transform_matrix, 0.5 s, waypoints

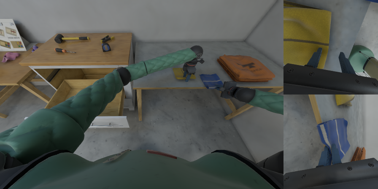R 620 -584 819, 82 6 -57, 57 1 82, 8. L 706 -365 832, -6 -6 -100, -100 -1 6, 50. Base. Head 0 53. Camera 135 -9 1370, 60 1 -80, 0 -100 -1
right matrix: -0.054 0.573 0.818 0.620 0.998 0.006 0.062 -0.584 0.031 0.819 -0.572 0.819; gripper: 0.008
left matrix: 0.011 -0.998 -0.063 0.706 -0.998 -0.008 -0.056 -0.365 0.055 0.064 -0.996 0.832; gripper: 0.050
base: 0.000 0.000 0.000
head: 0.000 0.919

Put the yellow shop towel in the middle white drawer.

right matrix: -0.054 0.565 0.823 0.620 0.998 0.004 0.063 -0.584 0.032 0.825 -0.564 0.819; gripper: 0.004
left matrix: 0.013 -0.998 -0.065 0.708 -0.999 -0.009 -0.053 -0.366 0.053 0.065 -0.996 0.822
head: -0.001 0.919
